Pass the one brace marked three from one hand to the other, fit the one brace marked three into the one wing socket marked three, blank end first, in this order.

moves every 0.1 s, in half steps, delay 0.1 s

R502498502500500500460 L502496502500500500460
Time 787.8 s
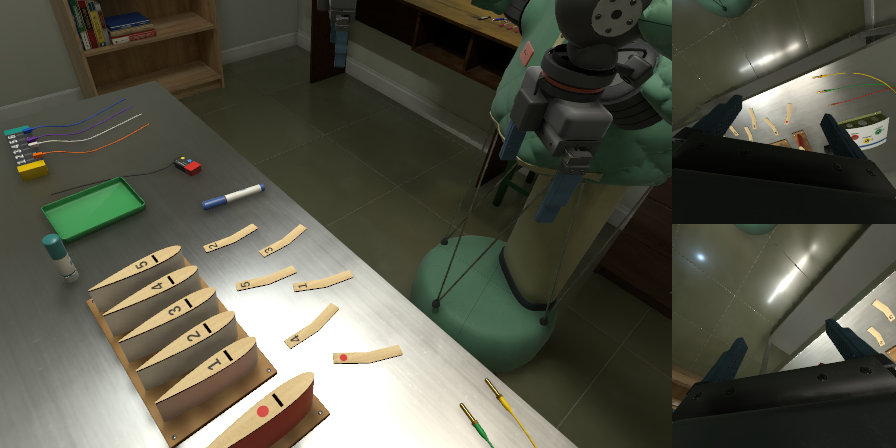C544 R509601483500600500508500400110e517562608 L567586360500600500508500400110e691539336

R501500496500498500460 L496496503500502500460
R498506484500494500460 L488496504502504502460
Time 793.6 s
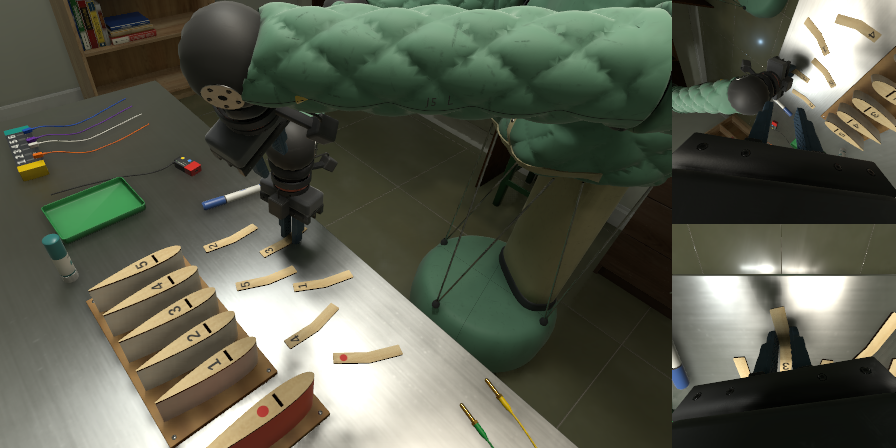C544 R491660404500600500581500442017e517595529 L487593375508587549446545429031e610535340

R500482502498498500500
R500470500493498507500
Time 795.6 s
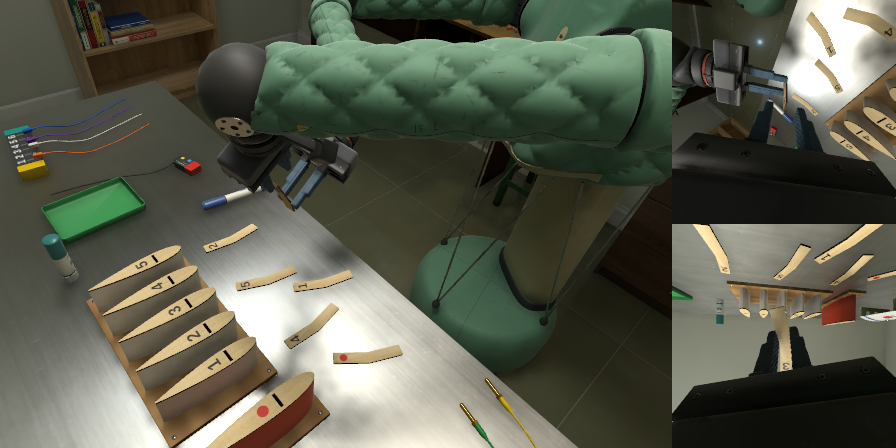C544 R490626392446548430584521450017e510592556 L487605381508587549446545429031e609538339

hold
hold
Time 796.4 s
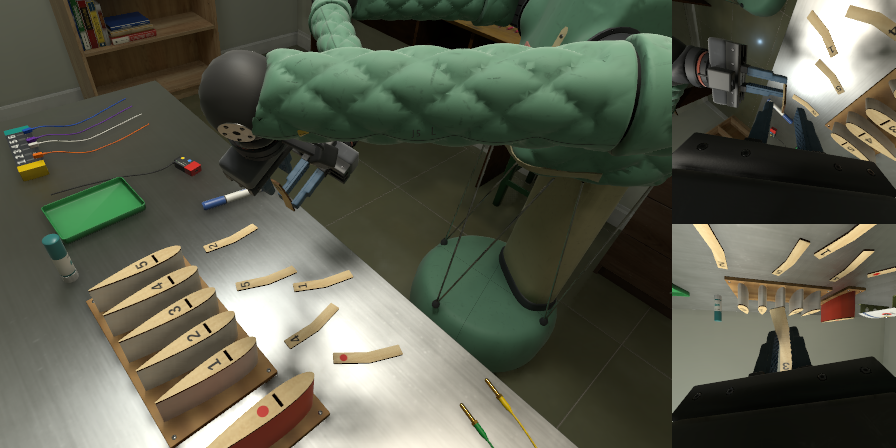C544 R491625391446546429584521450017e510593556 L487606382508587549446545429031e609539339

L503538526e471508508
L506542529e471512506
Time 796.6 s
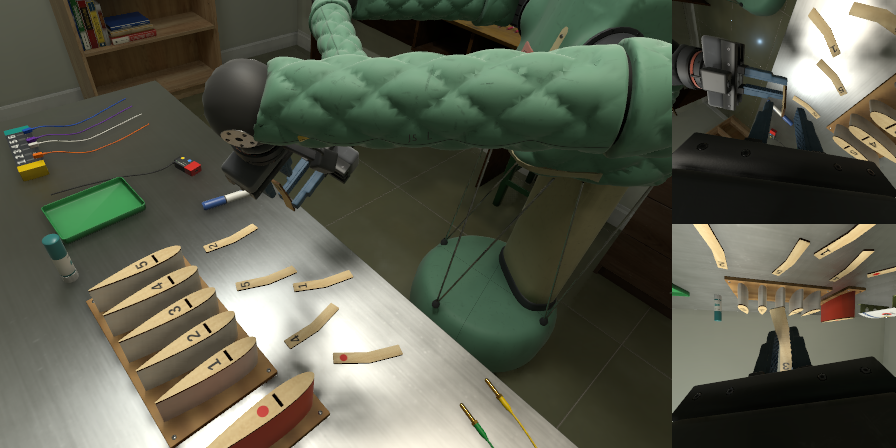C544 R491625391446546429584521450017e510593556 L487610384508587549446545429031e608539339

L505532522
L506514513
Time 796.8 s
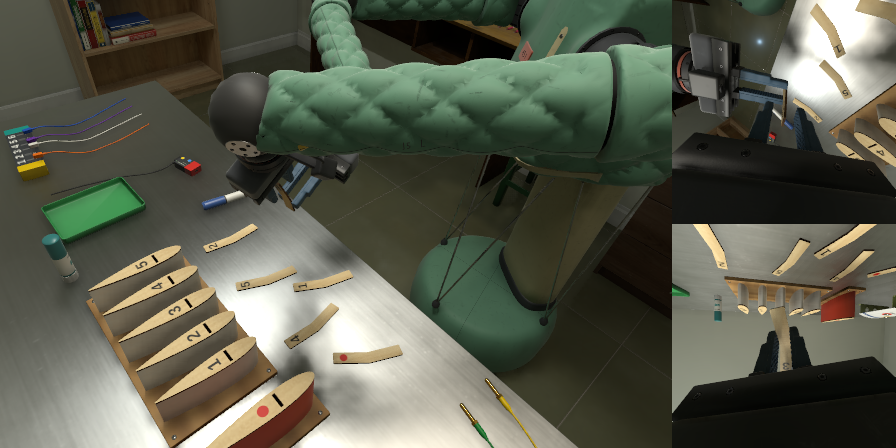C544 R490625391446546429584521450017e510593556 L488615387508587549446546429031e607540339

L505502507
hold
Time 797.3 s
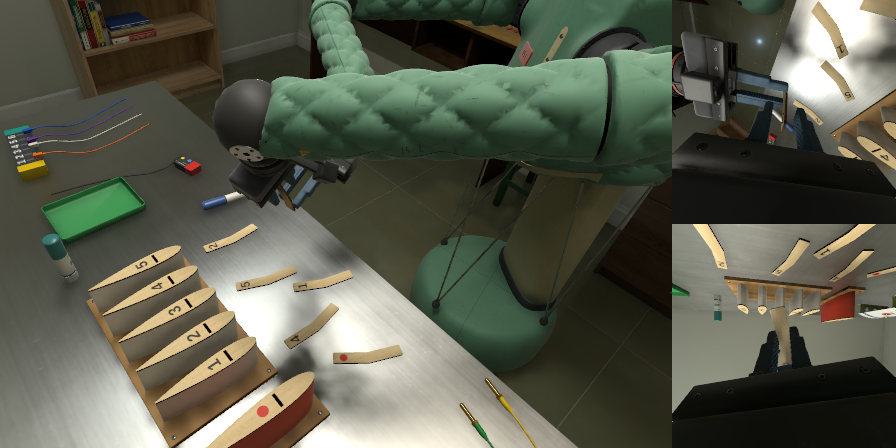C544 R491625391446546429584521450017e510593556 L488616388508587549446545429031e607540339

hold
hold
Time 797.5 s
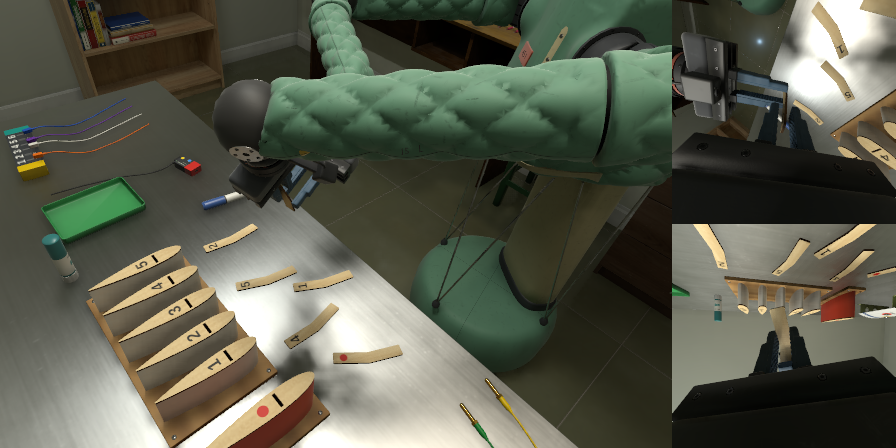C544 R491625391446546429584521450017e510593556 L488616388508586550446546429005e607540339

hold
hold
R502496502498500502515
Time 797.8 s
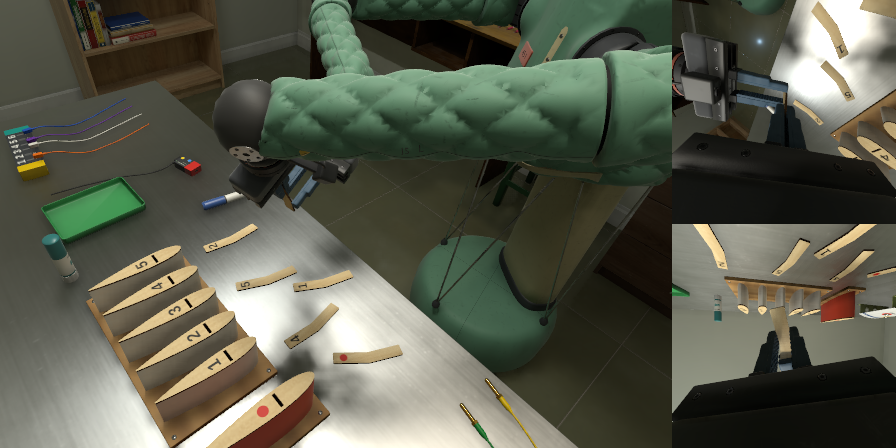C544 R491625391446546429584521450017e510593556 L488616388508586550446545429002e607540339

hold
L502496502
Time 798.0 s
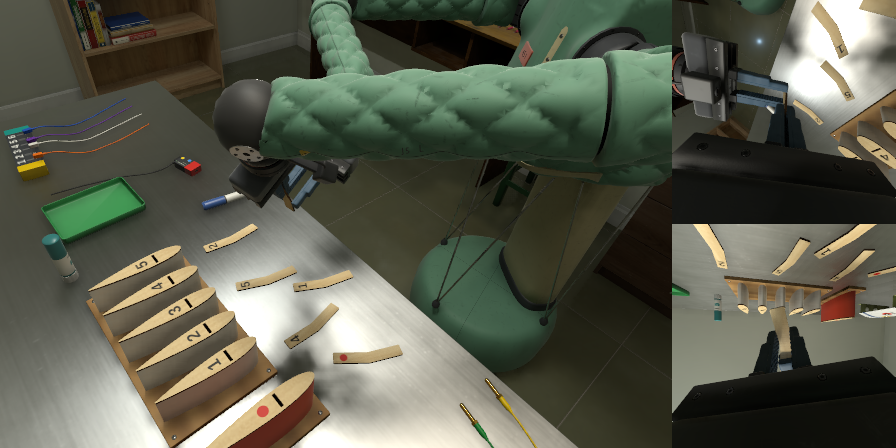C544 R490625391446545429584522450017e510594556 L488616388508587549446545429002e607540339

R502496502500500500500
hold
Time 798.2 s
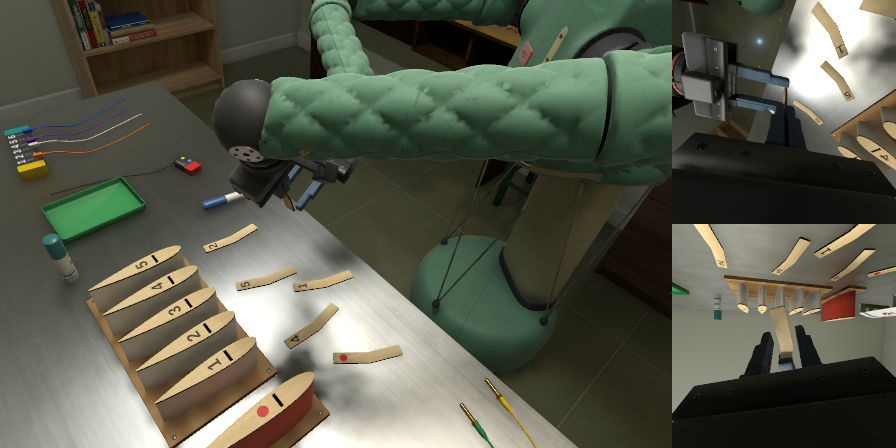C544 R491625391446545429584522450032e510594556 L488616388508586550446546429002e607540339

hold
R503496504
R505494507
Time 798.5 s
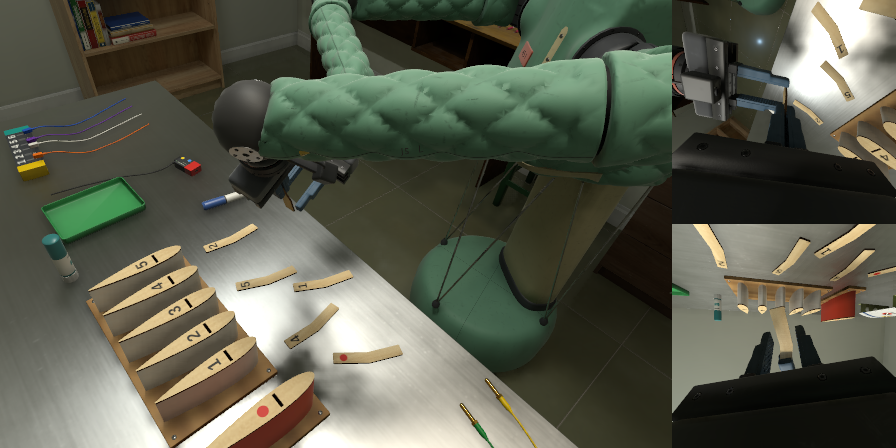C544 R491625391446545429584521450032e510594556 L488616388508586550446546429002e607540339

R510488513500500500538 L500494500498502500500
R517482522e499506506 L495494495496502501500
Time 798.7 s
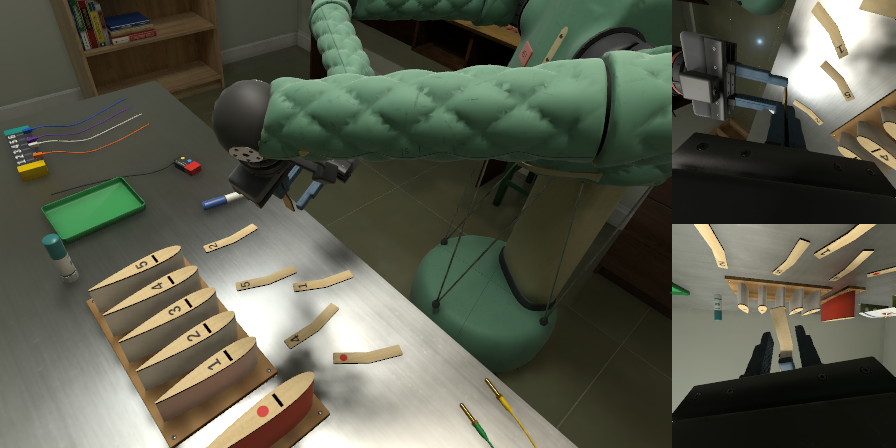C544 R491625392446545429584521450032e510594557 L488616388508587549446545429002e607540339

R529474538 L481490480490504503500
R546462558 L462486461483510506500
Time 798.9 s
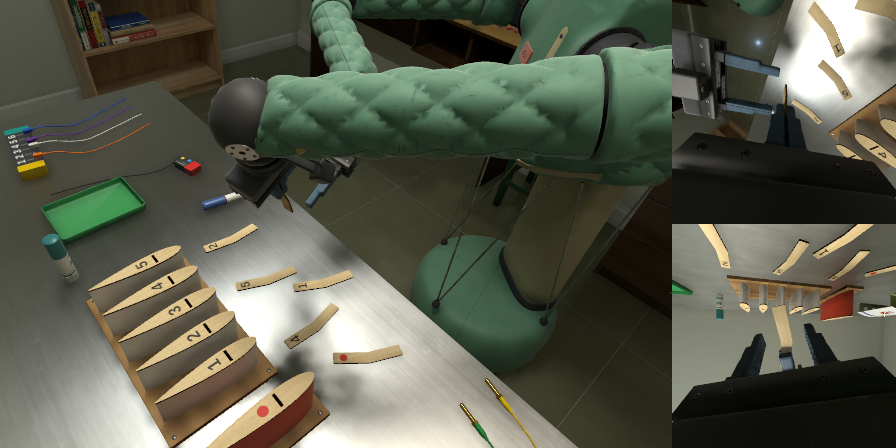C544 R493623395446546429584521450066e509593558 L487616386508587548445544429002e606540340

R551452568 L446482445475514507500
R549456564 L438482432469514508500
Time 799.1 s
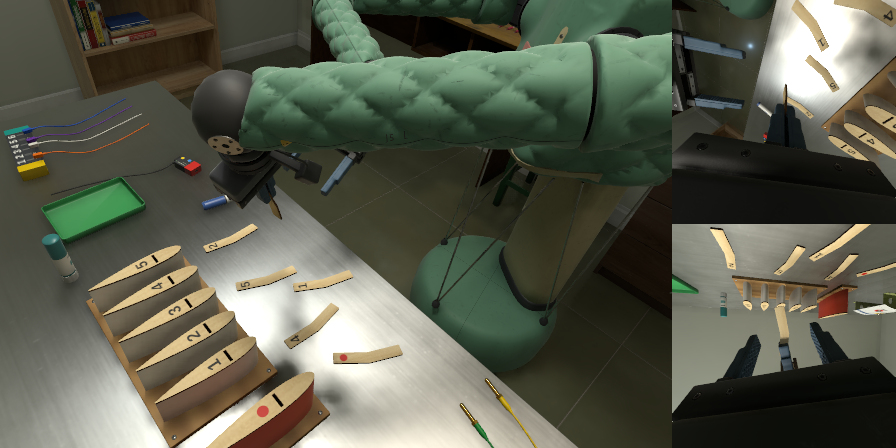C544 R498619401446545429584522450070e509592564 L482615381508591541441537429002e603538342

R539466549 L431482424465516511500
R527476533 L429484421465516511500
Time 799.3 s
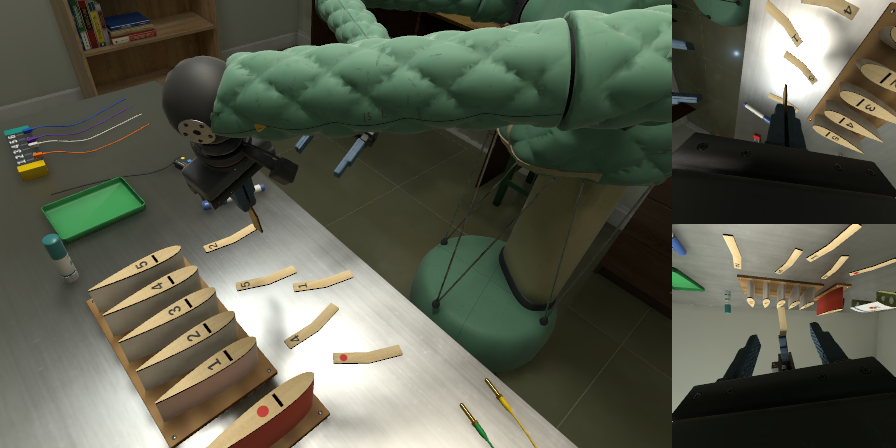C544 R503615408446545429584521450070e509589569 L475613373507595530436527428002e598535346

R514486516 L429490423465516511500
R509494507 L429496423465516511500e422498553
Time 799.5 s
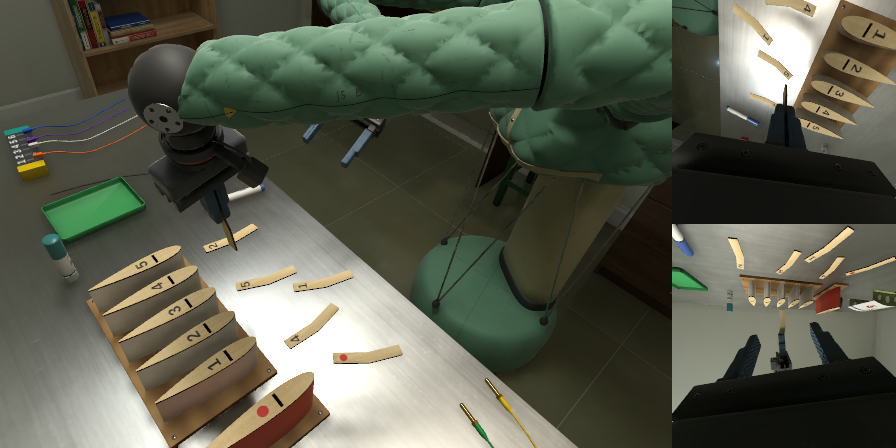C544 R505613410446545429584521450070e509587572 L467612365505598518431516430002e592533350

R504496503 L441510435471514510500
L462528459481508507500
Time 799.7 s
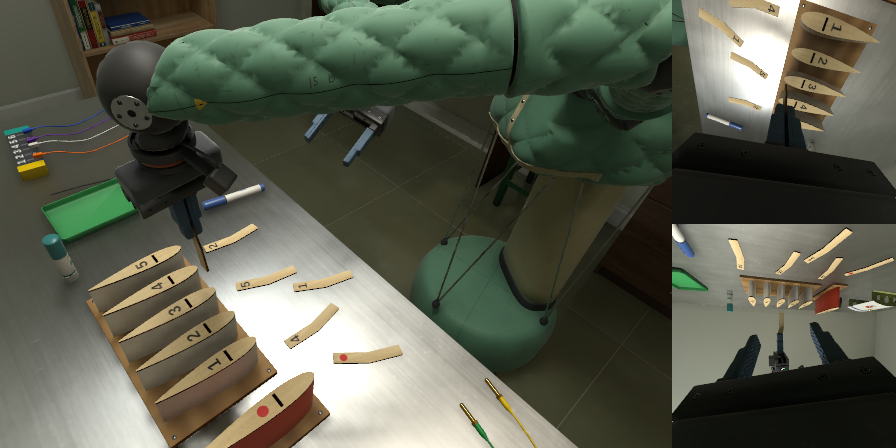C544 R505613411446546429584521450070e509586573 L459612357502600506426506433002e585532355

L483534478
L497520494
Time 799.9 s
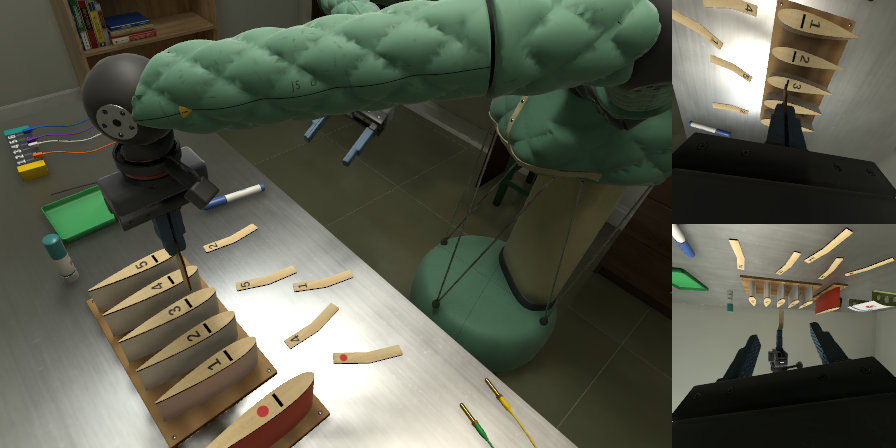C544 R505613411446546429584521450070e509586573 L456616353501600501425501434002e582533357

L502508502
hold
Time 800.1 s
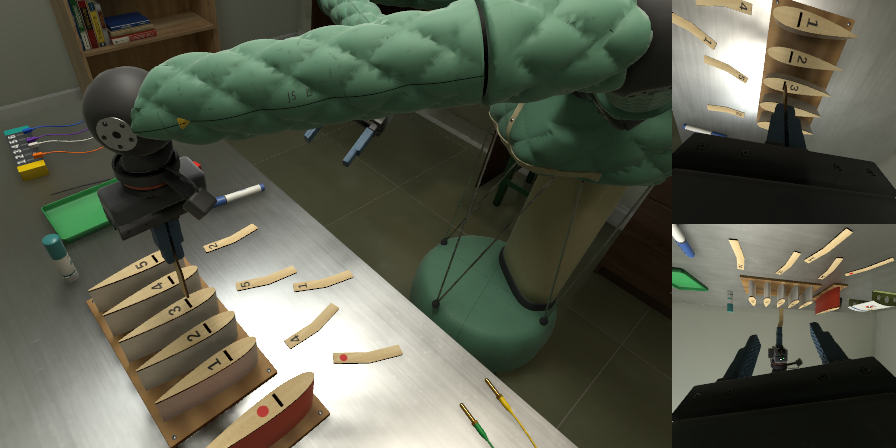C544 R505613411446546429584521450070e509586573 L455619353500600500425501434002e581534357

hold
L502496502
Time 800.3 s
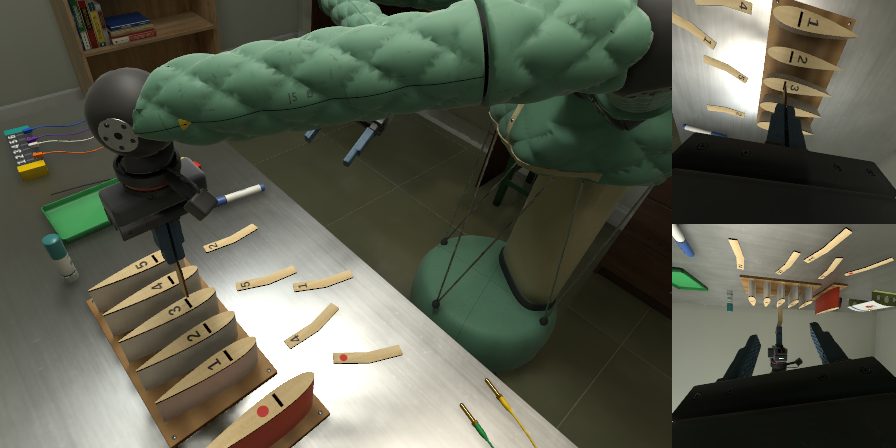C544 R505613411446546429584522450070e509586573 L455619353500600500425500434002e580534357

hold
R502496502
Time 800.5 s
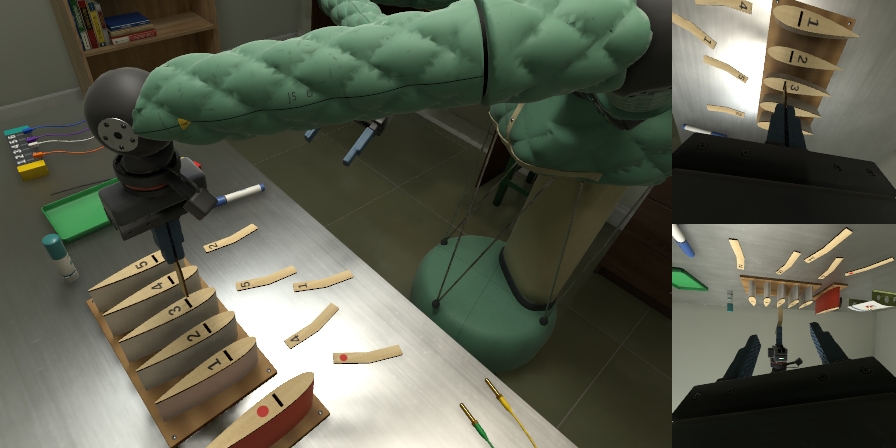C544 R505613411446546429584521450070e509586573 L455619353500600500425500434002e580534357

hold
hold
hold
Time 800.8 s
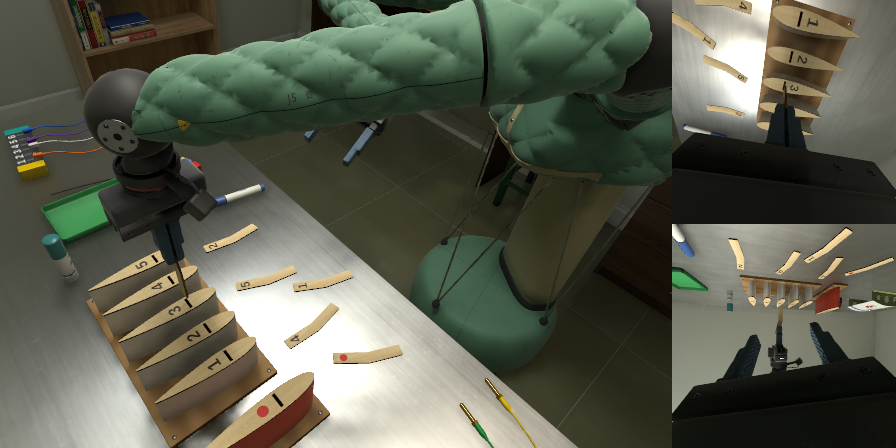C544 R505613411446546429584521450070e509586573 L455619353500600500425500434002e580534357

L504502501
L506508501498502500500
L504512501
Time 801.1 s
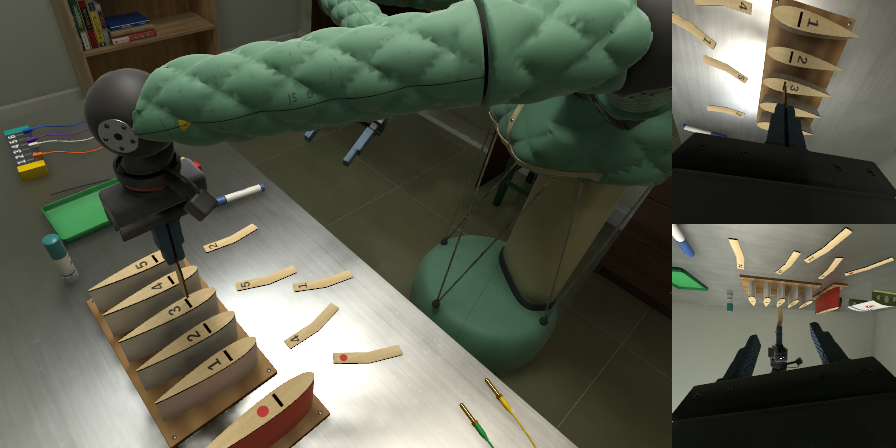C544 R505612411446546429584521450070e509586573 L455619353500600500425500434002e580535357

L502512502
L502512502
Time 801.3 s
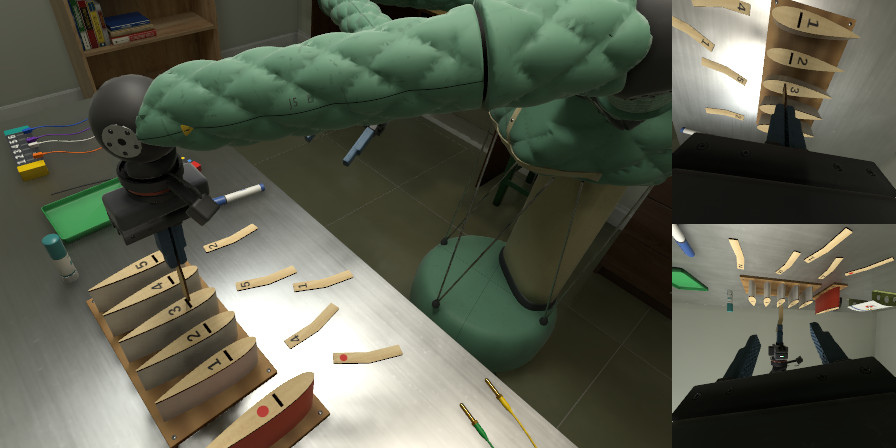C544 R505613411446546429584521450070e509586573 L456621352500600500424500435002e580535357

L504508501
L504504503
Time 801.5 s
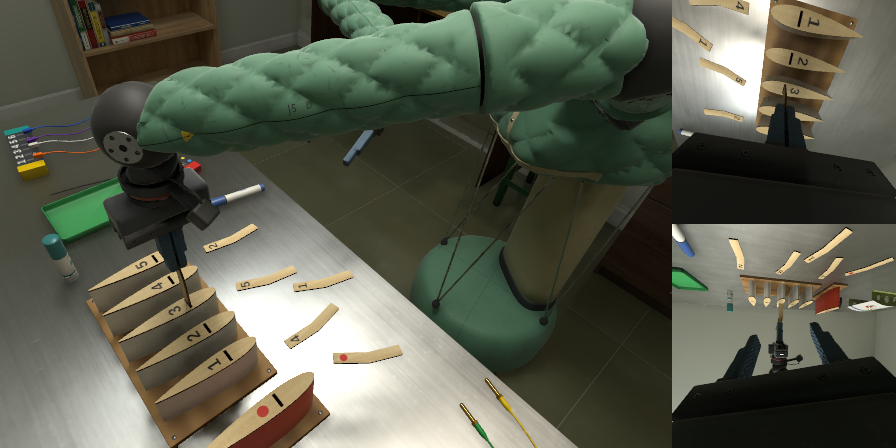C544 R505613411446546429584521450070e509586573 L456623352500600500424500435002e580536357

L503504504
L502504502
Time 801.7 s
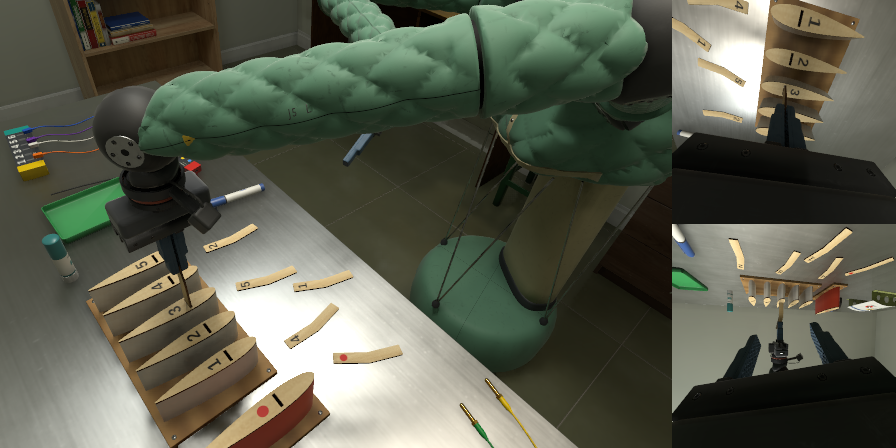C544 R505613411446546429584521450070e509586573 L456624352500600500424500435002e580536356

L502504502
hold
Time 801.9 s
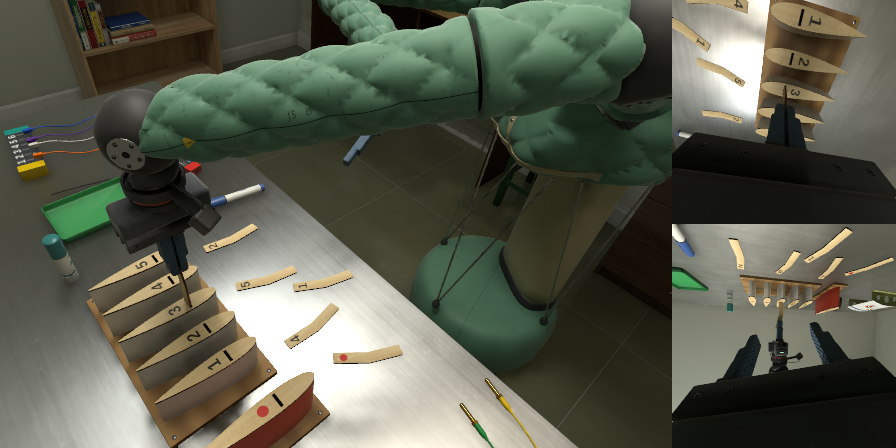C544 R505612411446546429584521450070e509586573 L456624352500600500424500435002e580536356

hold
hold
